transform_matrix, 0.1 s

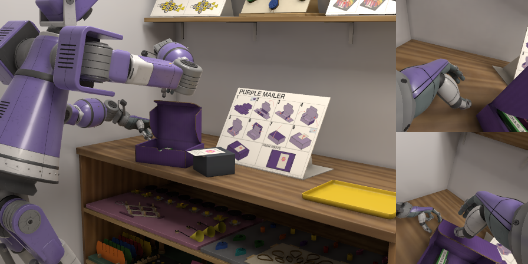R 620 94 256, 7 28 -96, 94 30 16, 35, tips 15 21 124, 24 72 125, 6 72 125, -10 41 66. L 661 208 52, 9 -76 -64, -99 -12 0, 54, tips 15 -12 125, 24 -82 126, 6 -82 125, -10 -40 66. Base. Camera -907 -1416 524, 73 65 -19, 66 -75 0
right matrix: -0.328 0.942 0.073 0.620 0.913 0.296 0.280 0.094 0.242 0.159 -0.957 0.256; gripper: 0.035; thumb: 0.015 0.021 0.124; index: 0.024 0.072 0.125; middle: 0.006 0.072 0.125; ring: -0.010 0.041 0.066
left matrix: 0.076 -0.993 0.087 0.661 -0.638 -0.116 -0.762 0.208 0.767 0.002 -0.642 0.052; gripper: 0.054; thumb: 0.015 -0.012 0.125; index: 0.024 -0.082 0.126; middle: 0.006 -0.082 0.125; ring: -0.010 -0.040 0.066
base: 0.000 0.000 0.000

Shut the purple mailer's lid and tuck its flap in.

right matrix: -0.278 0.959 0.050 0.621 0.926 0.254 0.279 0.117 0.255 0.124 -0.959 0.256; gripper: 0.036; thumb: 0.015 0.021 0.125; index: 0.023 0.072 0.126
left matrix: 0.076 -0.993 0.088 0.664 -0.636 -0.116 -0.763 0.207 0.768 0.002 -0.641 0.051; gripper: 0.055
